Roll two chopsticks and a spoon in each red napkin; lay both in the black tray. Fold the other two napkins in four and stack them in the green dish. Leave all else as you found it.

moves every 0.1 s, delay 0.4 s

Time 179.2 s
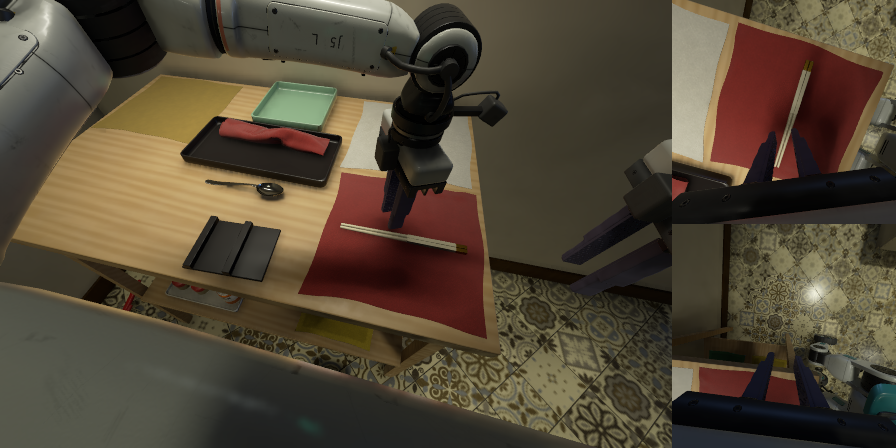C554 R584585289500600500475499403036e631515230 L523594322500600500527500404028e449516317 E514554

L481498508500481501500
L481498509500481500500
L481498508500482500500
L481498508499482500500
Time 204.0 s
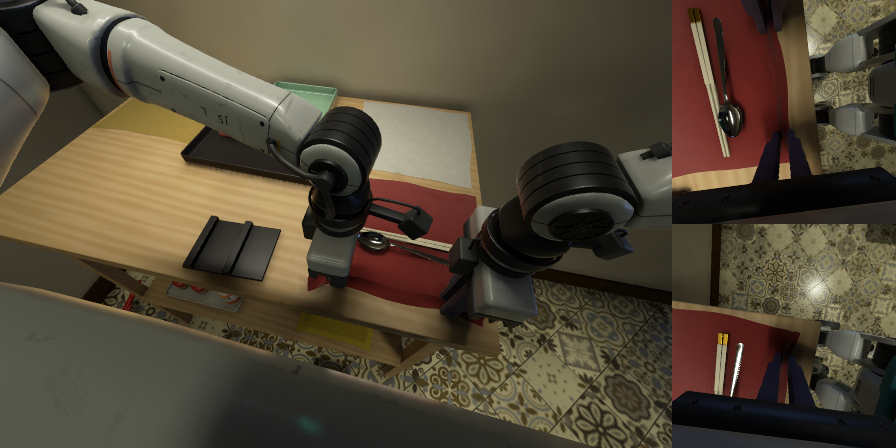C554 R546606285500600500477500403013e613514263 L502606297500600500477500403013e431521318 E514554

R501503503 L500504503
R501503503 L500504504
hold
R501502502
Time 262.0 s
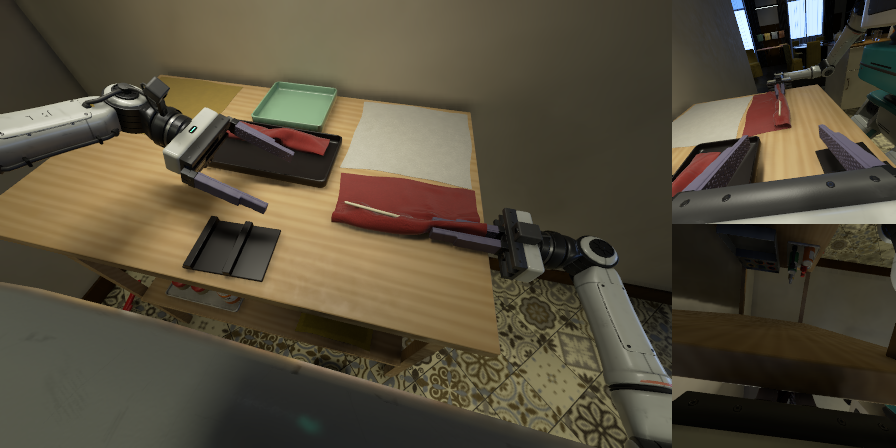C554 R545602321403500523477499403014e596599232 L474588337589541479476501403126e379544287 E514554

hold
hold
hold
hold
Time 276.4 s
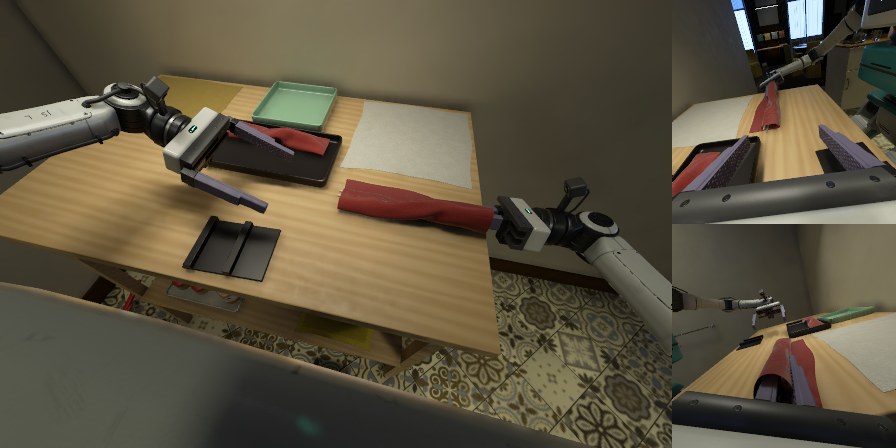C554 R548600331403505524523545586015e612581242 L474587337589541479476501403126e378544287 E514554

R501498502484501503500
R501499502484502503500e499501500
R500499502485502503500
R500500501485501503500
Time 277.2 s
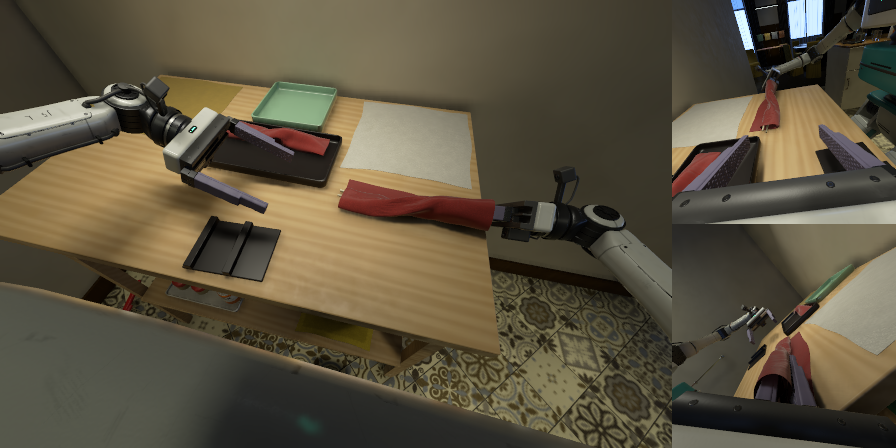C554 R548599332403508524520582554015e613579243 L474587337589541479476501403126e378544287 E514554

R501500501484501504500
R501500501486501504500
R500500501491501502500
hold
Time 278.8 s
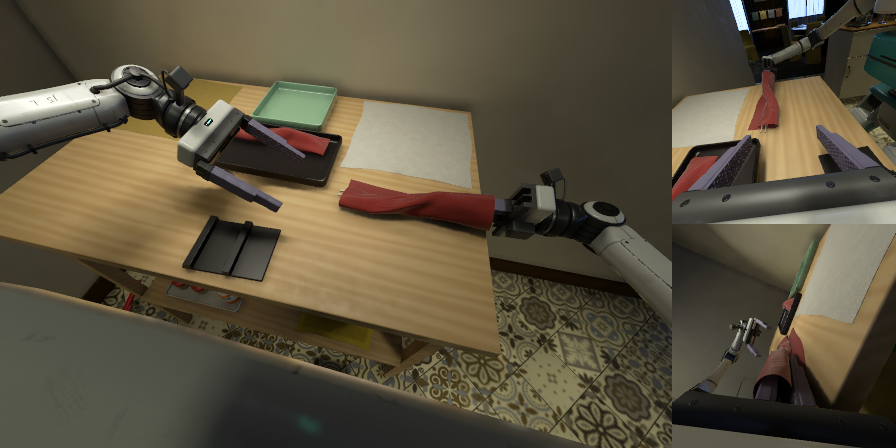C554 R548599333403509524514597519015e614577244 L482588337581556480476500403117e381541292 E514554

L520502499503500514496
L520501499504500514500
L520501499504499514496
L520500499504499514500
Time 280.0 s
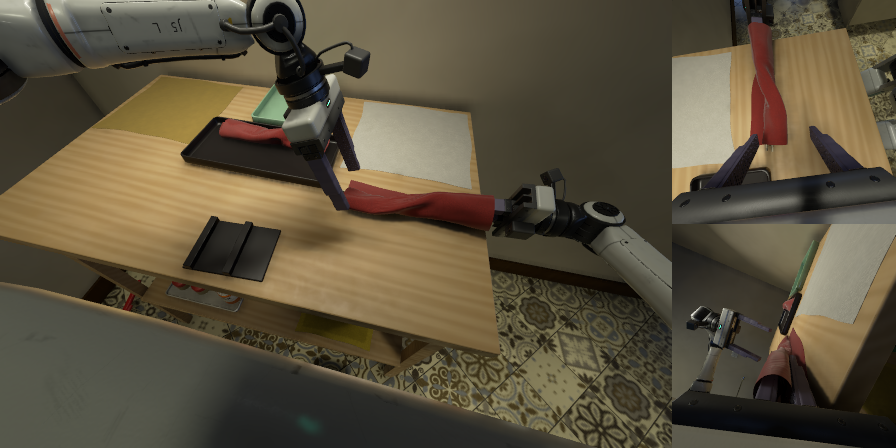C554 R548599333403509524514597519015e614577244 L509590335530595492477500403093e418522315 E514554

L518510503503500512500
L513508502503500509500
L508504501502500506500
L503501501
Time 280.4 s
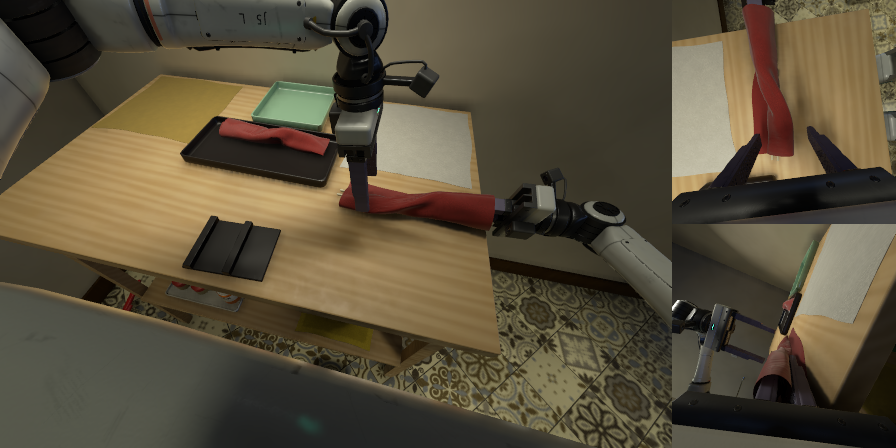C554 R548599333403509524514597519015e614577244 L517594336510599497477499403084e439518318 E514554

hold
hold
L503507499500500500496
L505514499501500499494
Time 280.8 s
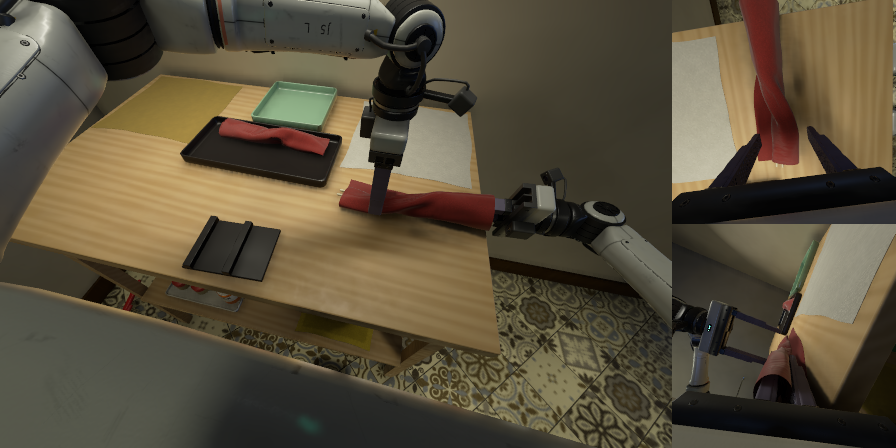C554 R548599333403509524514597519015e614577244 L521596337499600500477499403084e450518317 E514554

L505517499
L503516500
L501513500
L500510500
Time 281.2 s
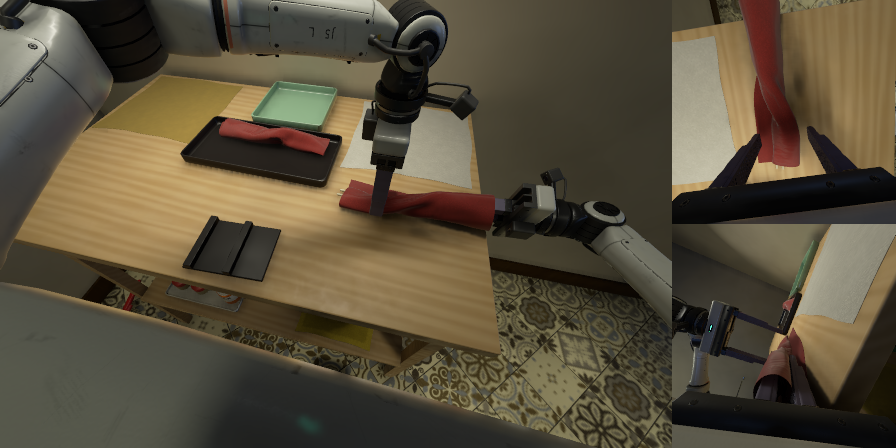C554 R548599333403509524514597519015e614577244 L522599337500600500477500403084e451520318 E514554

L500506500
L500504500500500500490
L501502501
L501501502500500500492
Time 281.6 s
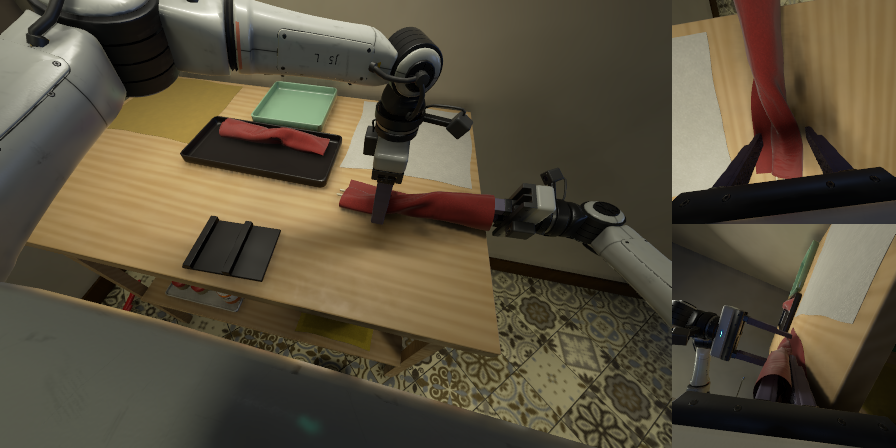C554 R548599333403509524514597519015e614577244 L523605337501600501477501403078e451523318 E514554

L500500502
L500500502500500500490
L501500503500500500490
L501500502500500500492
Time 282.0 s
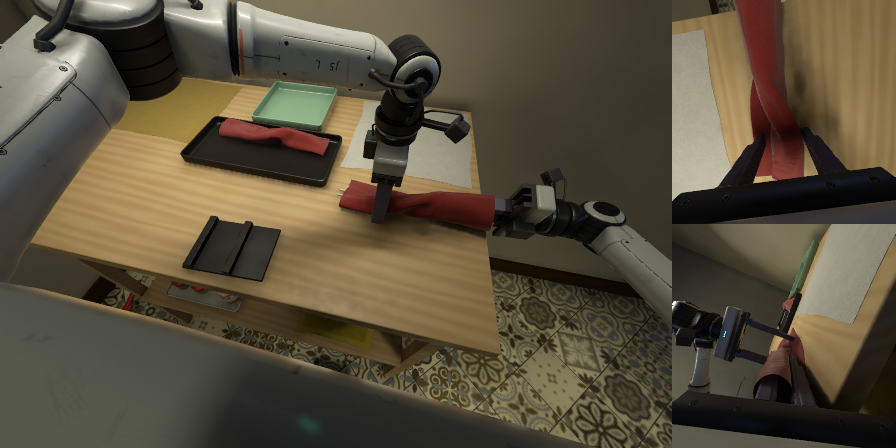C554 R548599333403509524514597519015e614577244 L523606337501600501477501403060e452523318 E514554

L501500502
L500500502500500500490
L500500502500500500492
L501500503500500500490
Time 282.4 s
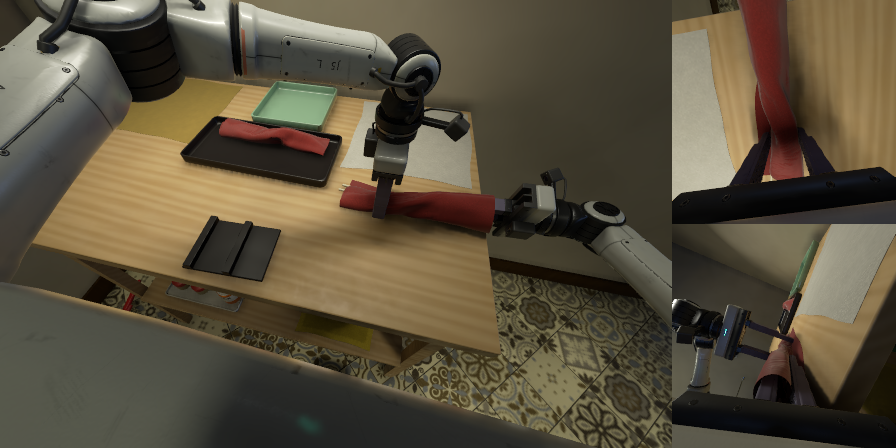C554 R548599333403509524514597519015e614577244 L524606338501600501477501403050e452524318 E514554

L501500503500500500493
L501500502500500500490
L500500501
L500500501
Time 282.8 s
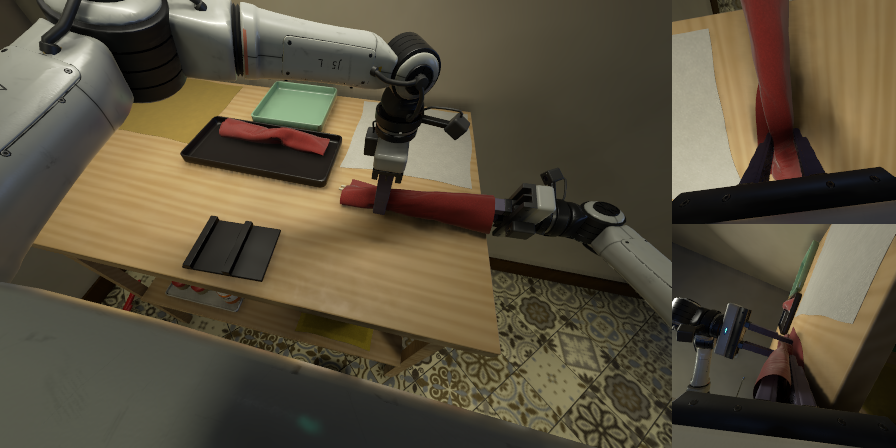C554 R548599333403509524514597519015e614577244 L524606339500600500477501403030e453524318 E514554

L500500501500500500496
L500500501
L500500501
hold
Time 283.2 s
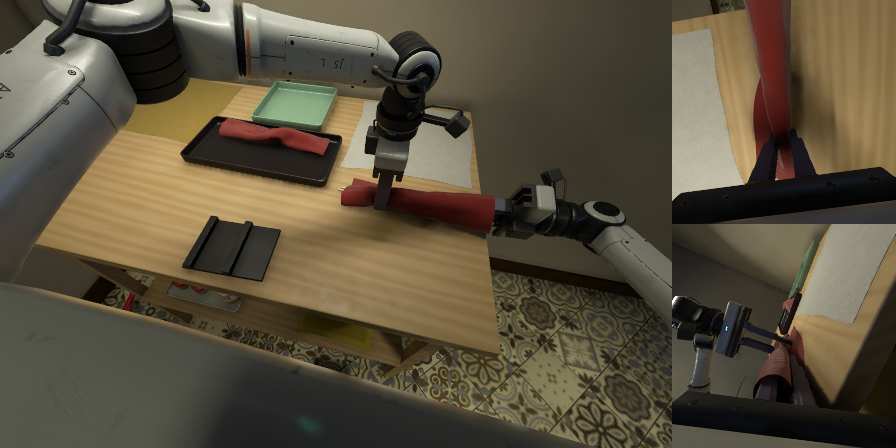C554 R548599333403509524514597519015e614577244 L524606340500600500477500403021e453524318 E514554

L500500500500500500491
L500500500500500500491
L500500501500500500492
L500500501500500500493
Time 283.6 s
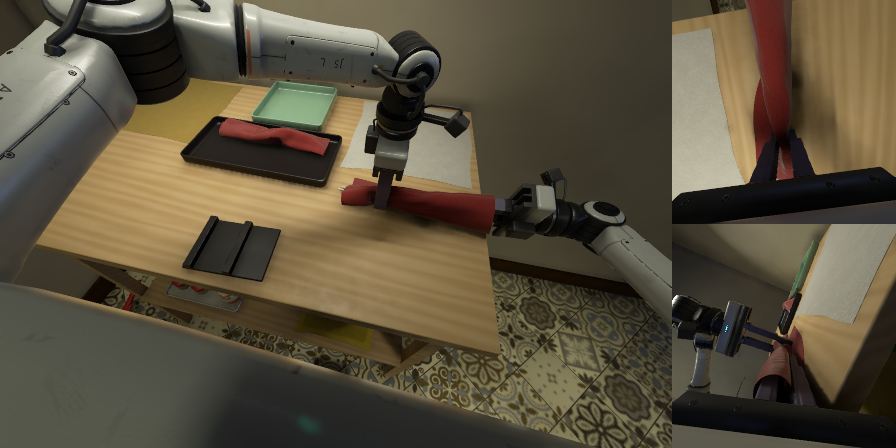C554 R548599333403509524514597519015e614577244 L524606340500600500477500403018e453524318 E514554

L500500501500500500493
hold
hold
hold
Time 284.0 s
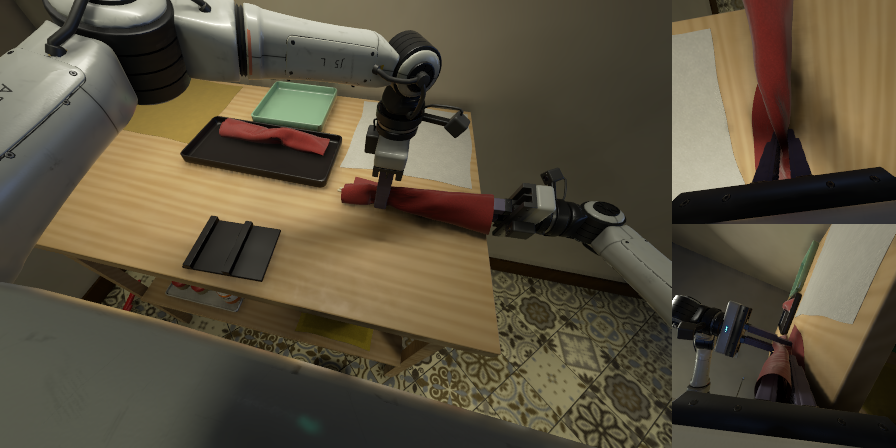C554 R548599334403509524514597519015e614577244 L524606340500600500476500403013e453524318 E514554

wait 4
R502500499
R505500498
R509499497
R513499497 L500500500500499500494
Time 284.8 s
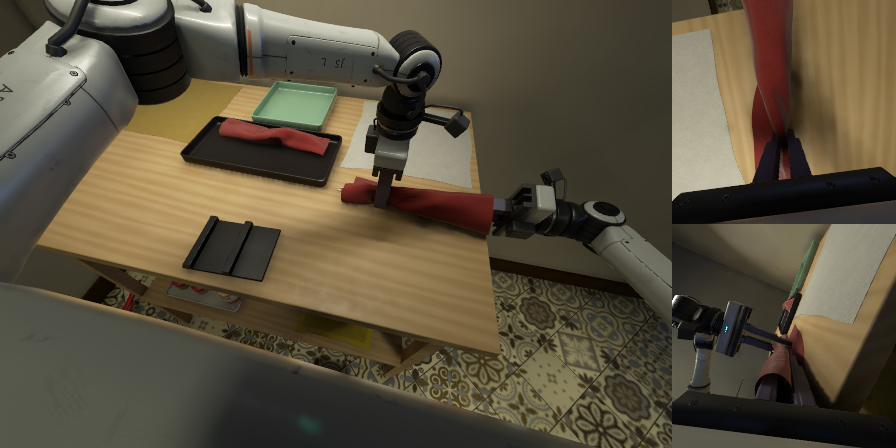C554 R548599334403509524514597519015e614577244 L524606340500600500476500403013e453524318 E514554

R516499497 L500501500500499500494
R516499497 L500501500500499500494
R516499496
R516500496 L500500499
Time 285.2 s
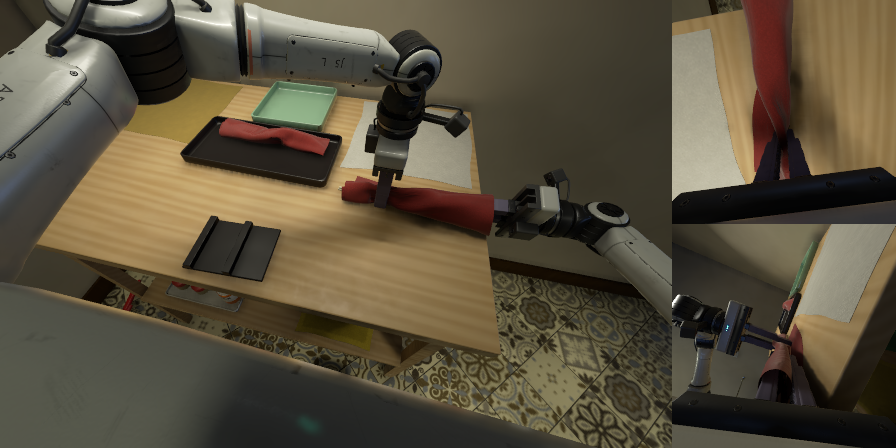C554 R551599333403509524514597519015e615577243 L524606340500600500476500403012e454524318 E514554

R516500496
R515499497
R515499496
R515500496
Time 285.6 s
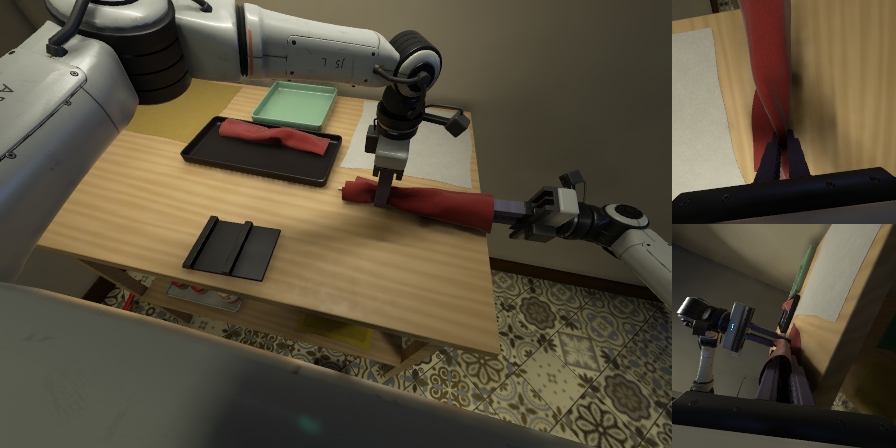C554 R557599331403509524514597519015e616576242 L524606340500600500477500403011e454524318 E514554

R516500496
R516499496
R516499497
R515500497500500500503
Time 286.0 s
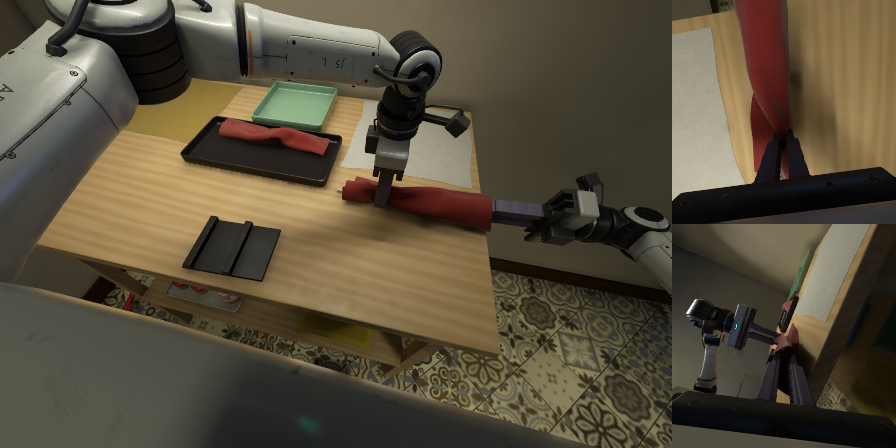C554 R564598330403509524514597519015e617575241 L524606340500600500477500403010e454524318 E514554

R515500496
R516500496
R515499496e502494503
R513499497500500500503e502494503
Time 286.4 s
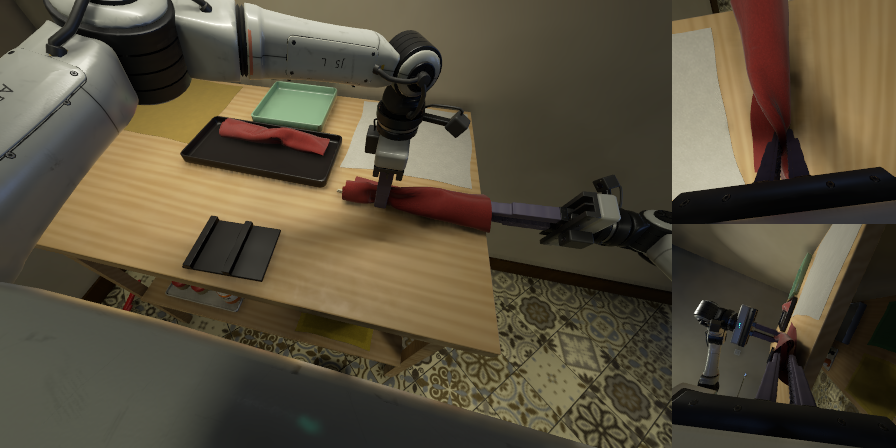C554 R572598328403509524514597519015e618573242 L524606340500600500477500403010e454524318 E514554

R510500498
R506501498
R503500499
hold
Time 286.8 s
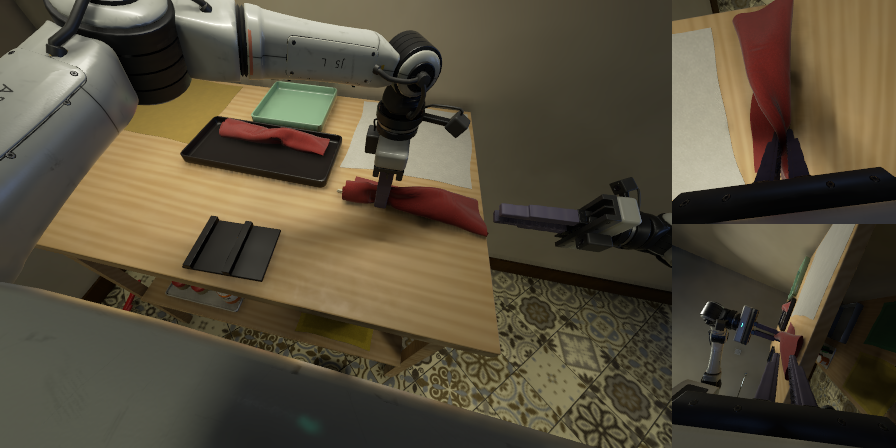C554 R579598326403509524514597519018e619571242 L524606340500600500477500403010e454524318 E514554

hold
hold
hold
hold
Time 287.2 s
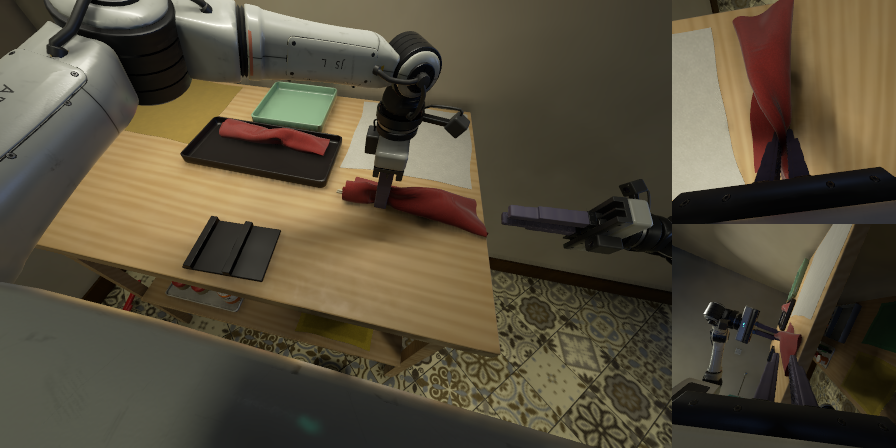C554 R581598326403509524514597519018e619571243 L524606340500600500477500403010e454524318 E514554

hold
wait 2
L500499500
L500497500
L500494500
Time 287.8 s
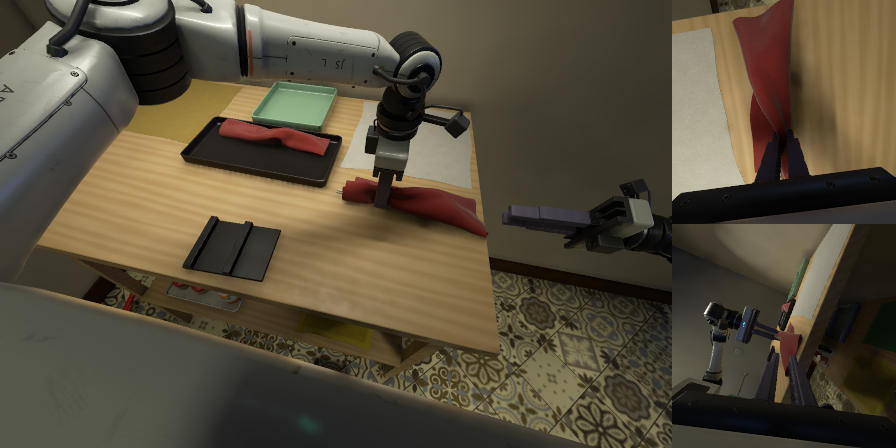C554 R581598326403509524514597519018e619571243 L524606340500600500477500403010e454524318 E514554

L500492500
L500491500
L500491501500501500500
L500491501
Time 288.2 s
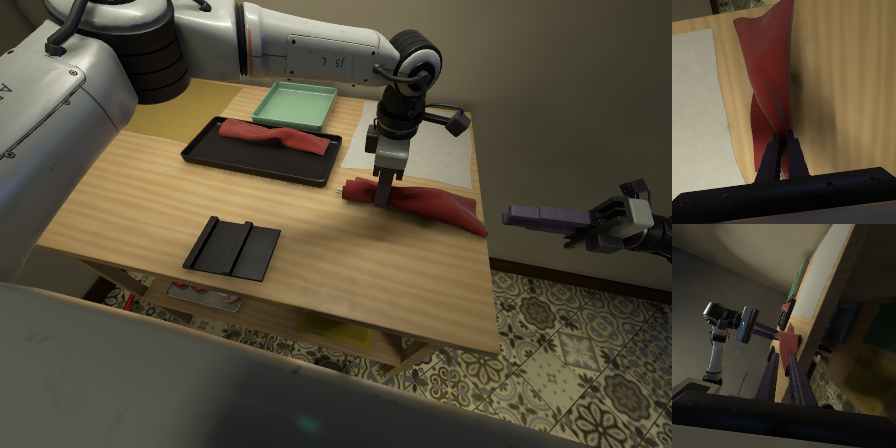C554 R581598326403509524514597519018e619571243 L524605340500600500477500403010e454524318 E514554

L499490501
L498490501
L497491501
L497492501
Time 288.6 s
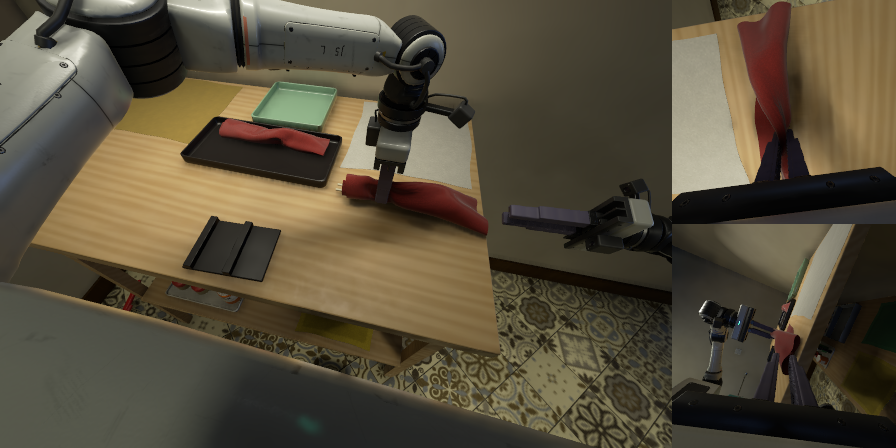C554 R581598326403509524514597519018e619571243 L524602340500600500476500403010e453522318 E514554

L497492501
L497491501
L497491502
L497491502
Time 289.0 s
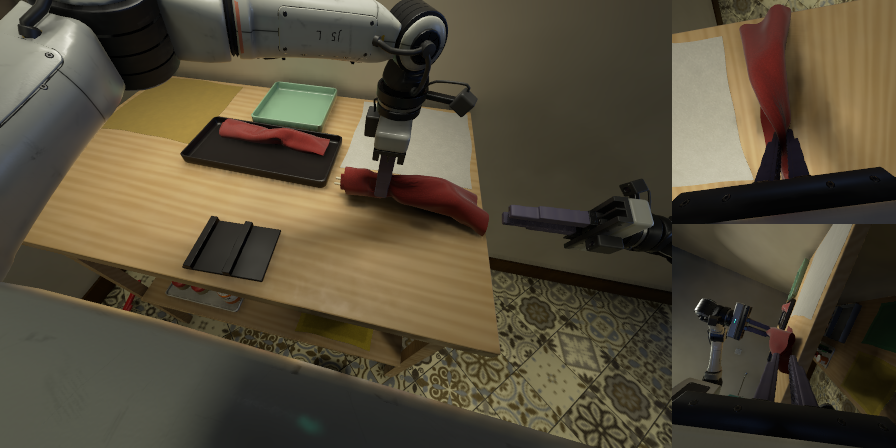C554 R581598326403509524514597519018e619571243 L523597341500600500476500403010e452520318 E514554

L497491502
L497491502
L497492502
L497492501
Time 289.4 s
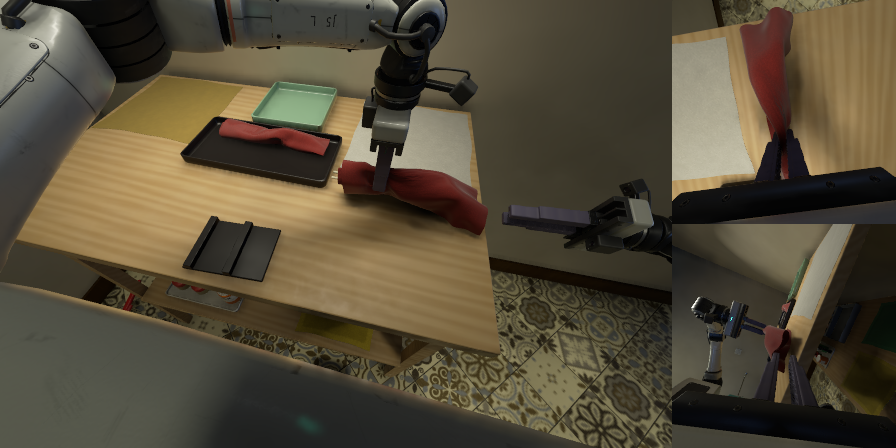C554 R581598326403509524514597519018e619571243 L522594341500600500476500403010e451519317 E514554

L497491501
L497491501
L497492501
L498495501
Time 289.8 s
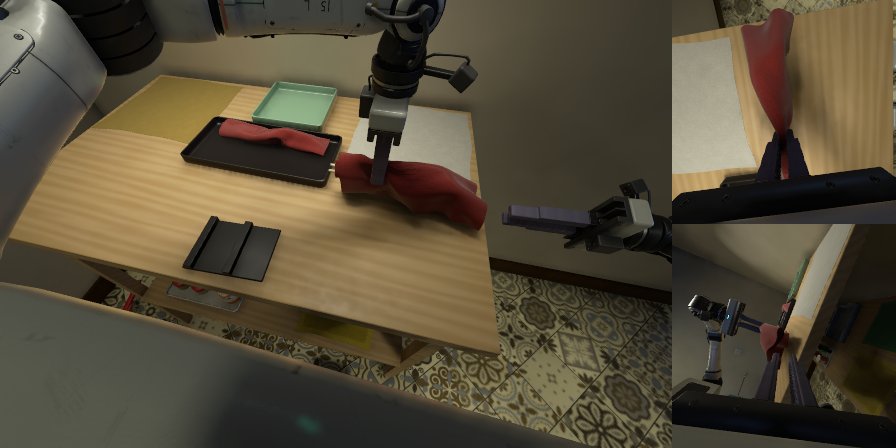C554 R581598326403509524514597519018e619571243 L520590342500600500476500403010e450517317 E514554

L499497501
hold
hold
L500499500
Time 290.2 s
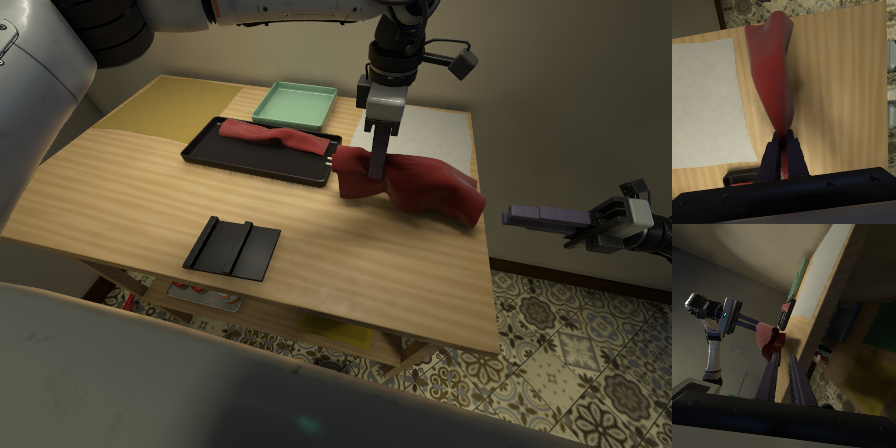C554 R581598326403509524514597519018e619571243 L519587343500600500476500403010e448515317 E514554

hold
hold
hold
hold
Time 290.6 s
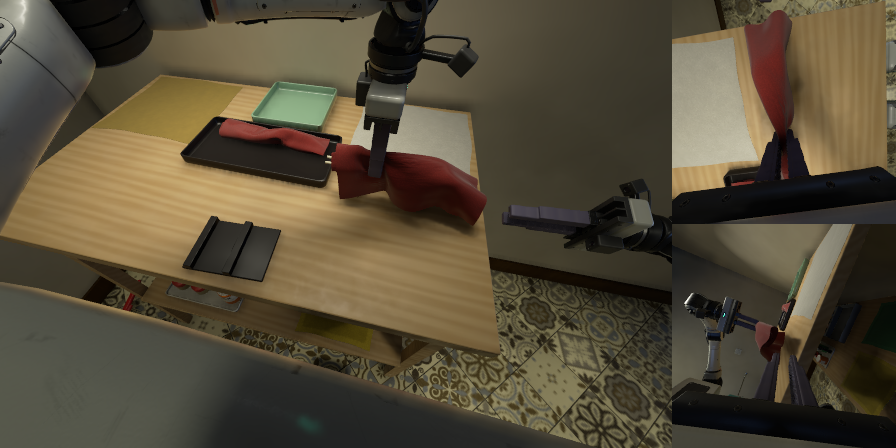C554 R581598326403509524514597519018e619571243 L519586343500600500476500403010e448515317 E514554

hold
L499500500
L497498502
L493496505
L487493509
L482491512
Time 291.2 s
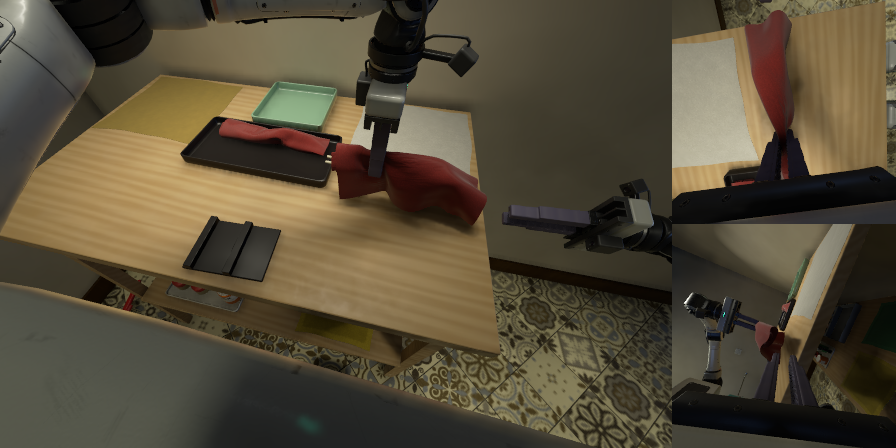C554 R581598326403509524514597519018e619571243 L519586343500600500476500403010e448515317 E514554

L480490513
L479490514500499500500
L478491514e486494498
L477493514
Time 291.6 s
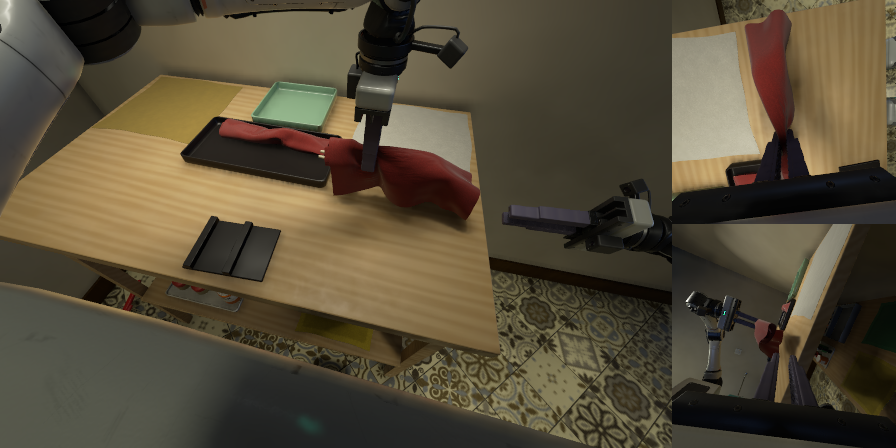C554 R581598326403509524514597519018e619571243 L514584346500600500476500403010e444514317 E514554

R500500500 L476495513
L475498513
L476499513
L476500513
